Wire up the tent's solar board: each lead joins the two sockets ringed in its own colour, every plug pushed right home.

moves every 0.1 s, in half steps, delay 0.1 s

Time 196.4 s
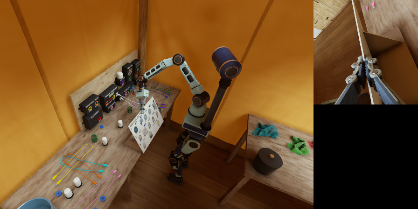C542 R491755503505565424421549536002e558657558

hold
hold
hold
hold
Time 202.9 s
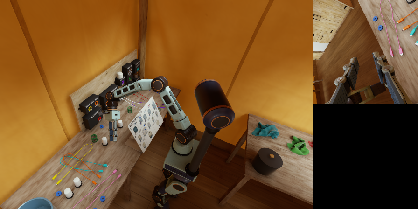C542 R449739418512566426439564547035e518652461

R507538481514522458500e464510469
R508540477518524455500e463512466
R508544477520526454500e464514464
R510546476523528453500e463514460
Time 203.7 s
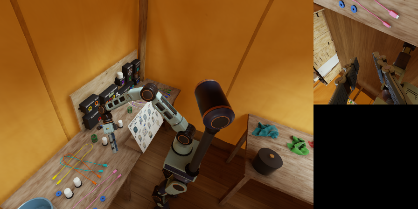C542 R453757408532572438510562578035e502658445

R514546479543536454500e469516436
R517544481547538455500e472516433
R517542482550540458500e475516430
R513538486553540463500e481516426
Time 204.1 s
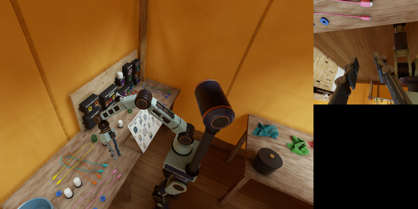C542 R456768404544576452549525584035e495662432

R513534487555540468500e484516425
R513528487557540471500e489514422
R510526489559540476500e493516421
R506522489562540481500e498516421
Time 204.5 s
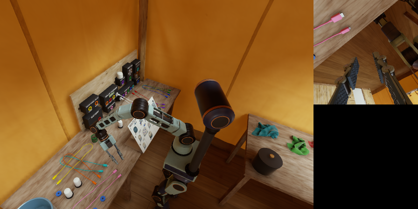C542 R459775401552580469573477565035e491665415

R504516489560540487500e503516423
R504512489560540491500e508514422
R501508490559538495500e512516424
R498504489557536501500e515514427
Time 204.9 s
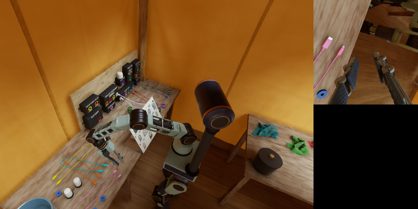C542 R460779398555583490582448523035e492669399

R496500488553536506500e517514432
R494496487550534509500e520512435
R494494487547532510500e522514438
R493490485544530513500
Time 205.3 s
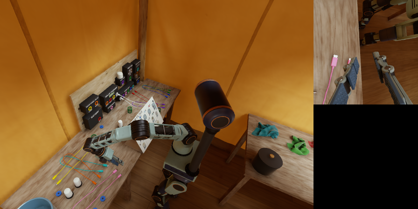C542 R460779396552585510584450478035e495672384

R493490485541528516500
R493488485537524517500
R492488487533522516500
R493486485528520516500
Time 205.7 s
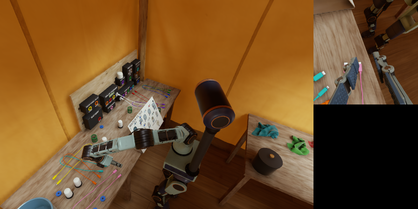C542 R458777392547585525581471448035e501674372

R493488485525518515500
R494490487519514513500
R495492490515512512500e517508474
R496492492511510510500
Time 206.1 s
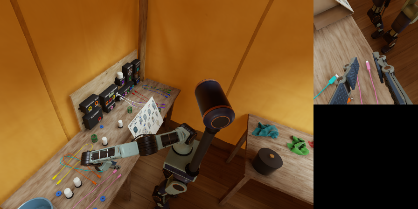C542 R456774389541584535575491434035e505675365

R498494493508506507500
R499496497505502504500
hold
hold
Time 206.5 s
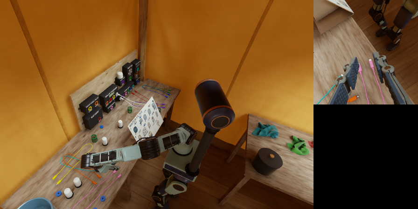C542 R456773388538584538571500430035e508676362

R501528498
R499560497
R498588499
R499600502502502501500
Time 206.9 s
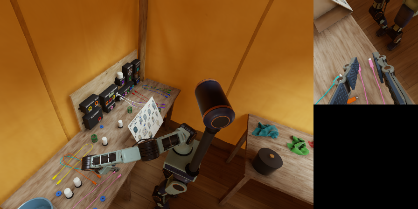C542 R456779388538584539571500430035e506680361

R502600501
R501588498
R500572500
R500552500
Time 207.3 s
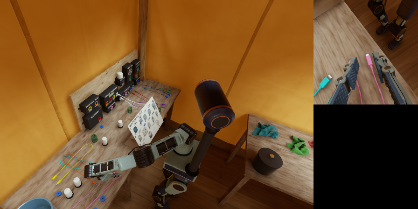C542 R456800388539583539571500429035e501693360

R500526500
R501508498
hold
hold
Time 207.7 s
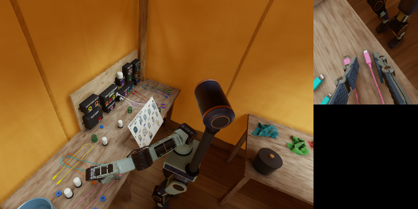C542 R456807388539584539571500429035e500698361

hold
R500500500498498499486
R502504501498496499500
R506506502500494500500
R506508502500492500500
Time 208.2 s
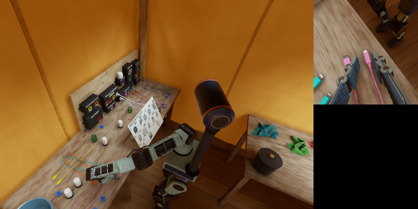C542 R456807388538584539572500430026e500697361

R506508502500492500500
R504510501
R502512501
R500512500
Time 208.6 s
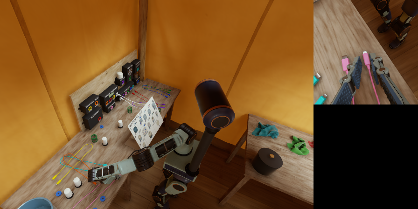C542 R457809388536584541575500434021e501697359

R500510500
R500510500
R500512500
R500512500
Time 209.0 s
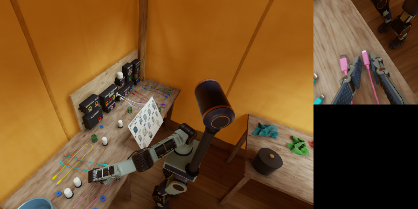C542 R457812388536584541575500434021e501699359

R500512500
R500500500
hold
hold
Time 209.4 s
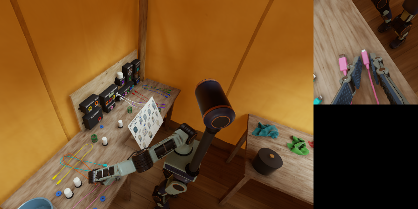C542 R457813388536584541575500434021e500700359

hold
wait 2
R500500500500500500479
hold
hold
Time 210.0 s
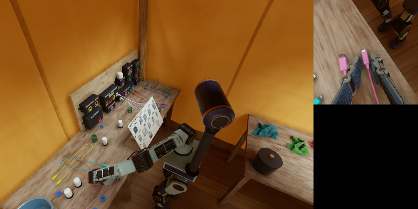C542 R457813388536584541575500434019e500700359

hold
hold
hold
hold
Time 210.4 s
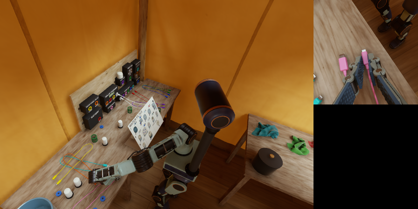C542 R457813388536584541575500434012e500700359

hold
R500478500
R498452499
R494424494500496500500
R489404490500492500500
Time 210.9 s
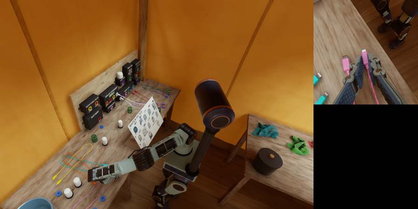C542 R457806388536584541575500434012e501696359

R479392480500488500500
R473390474501486498500
R468388470501482498500
R469390468501480498500
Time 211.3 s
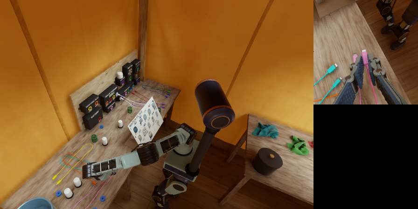C542 R452783383531584544581500442012e506683359

R469390468502480501500
R466388469502478501500
R468390470501476498500
R468392470501474498500
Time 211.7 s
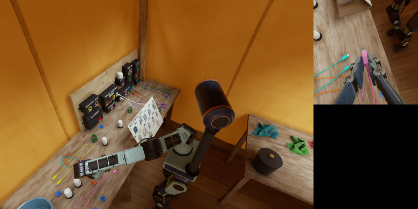C542 R445758376523584548590500456012e510675360

R468388470498474499500
R469388472496474501500
R469388485493474502500
R471388498493472502500
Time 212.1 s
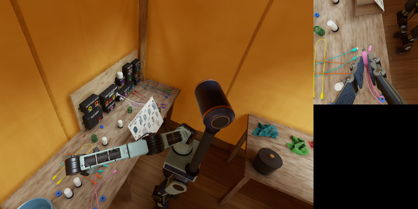C542 R439734370513586550597500475012e512669363

R476388519493472502500
R484392539493474502500
R490400560493474502500
R495412576494474500500e535438540
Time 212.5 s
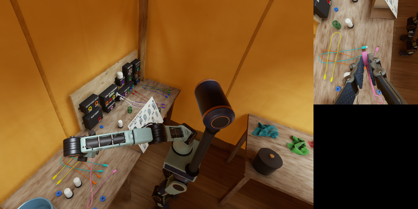C542 R434709376502589546600500495012e514658370

R501422589496474499500e538440543
R505428595496474499500
R506434599496476499500
R506436599496478499500
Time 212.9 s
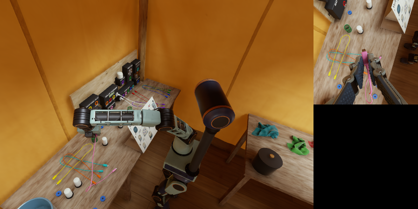C542 R435693396494590542599500515012e523645381

R506438599496480499500
R507436597496482499500
R507440591498484499500
R505446582498488499500
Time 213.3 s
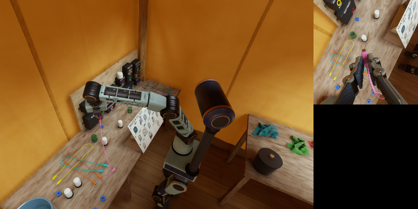C542 R436679417488592538596500529012e528636393

R505458565498492499500
R503470547498494499500
R502486524
R500496506
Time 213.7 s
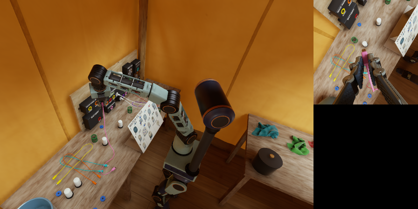C542 R437671430486593535594501535012e529634401

hold
hold
hold
hold
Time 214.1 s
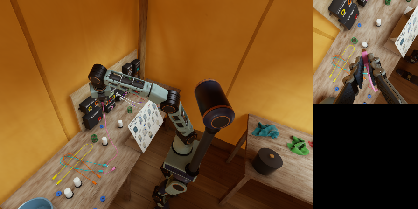C542 R437671430486592535594500535012e529634401

hold
B500498500
B500493500
B500486500
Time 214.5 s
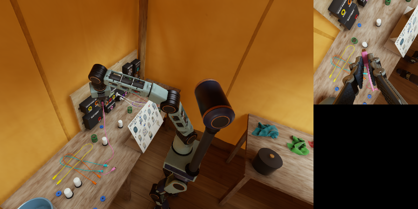C542 R437671431486592536594500535012e529634401

B500479500
B500474499
B500470499
B500468500
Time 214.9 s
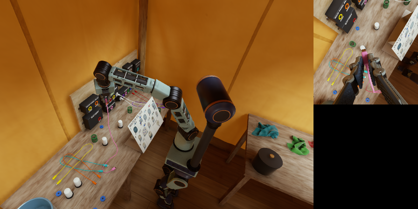C542 R441671440486592536594500535012e532634409

B500466500
B500466500
B500467499
B500471499
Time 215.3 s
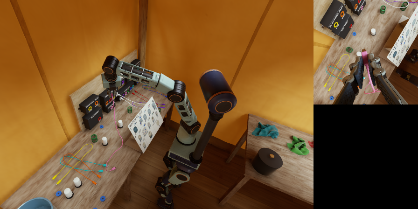C542 R447671454486592535594500535012e538634422

B500475500
B501479500
B501485500
B500492500
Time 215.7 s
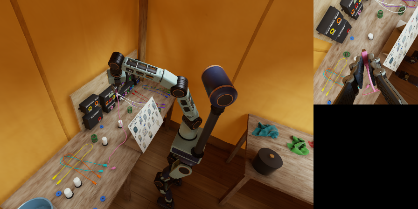C542 R451670463486593535594501535012e543634433

hold
hold
hold
hold
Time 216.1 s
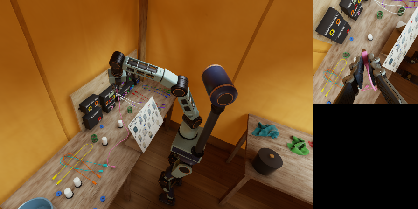C542 R451671464486592536594500535012e544634435

hold
hold
hold
hold
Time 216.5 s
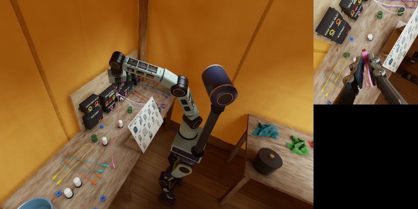C542 R451671464486592536594500535012e544634435

hold
R503514522502498501500
R505528548502494501500
R509542577502492501500
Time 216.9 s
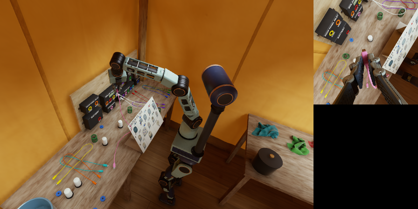C542 R452673467486592536593500536012e545633435

R510552592504490501500
R508562598504486501500
R508566600506482502500
R506574599506482502500
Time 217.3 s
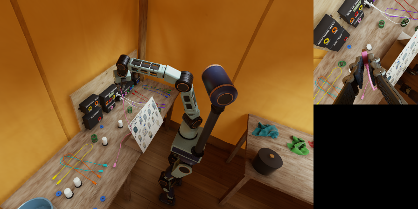C542 R453685487482591537590500544012e550630441

R502580592505480504500
R498588584507478505500
R495594576507478505500
R491598569506478506500
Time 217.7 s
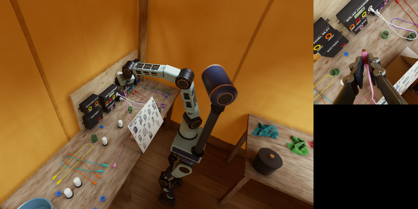C542 R453703507474589537582500557012e551629446

R487606563506478506500
R486610554506478506500
R484612547506476506500
R482612545506476506500
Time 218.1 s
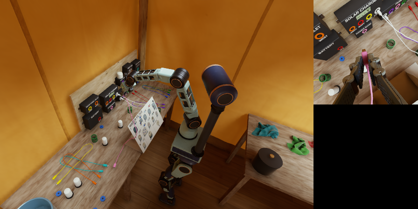C542 R450726520465586536572500570012e545632451

R482616545504478506500
R481616544502478505500
R481614544501478503500
R482616545499480502500
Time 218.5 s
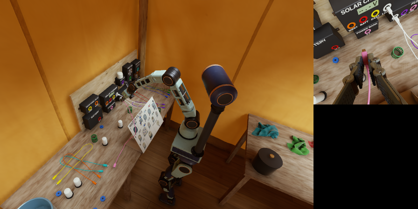C542 R446751530456584533559499581012e535638464

R481614544499480502500
R481616544499482502500
R479612543499484504500
R476614545499486502500
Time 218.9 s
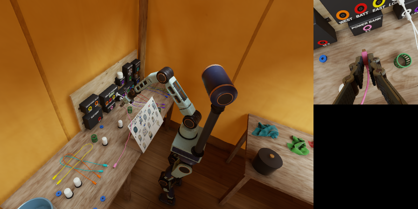C542 R442775539452584527548499588012e528651487

R474610546499488502500
R460596543
R449576544
R445550536
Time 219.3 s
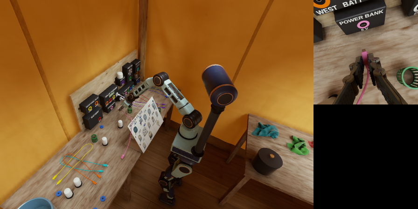C542 R435797549450584523542500591012e523671505

R454528524
R473510512
hold
hold
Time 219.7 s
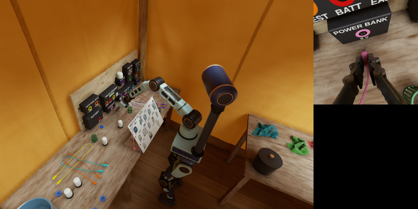C542 R427803554450583523542500591012e517683506

hold
hold
hold
hold
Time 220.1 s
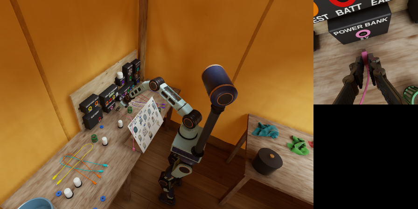C542 R427803554450583523542500591012e517683506

hold
hold
hold
hold
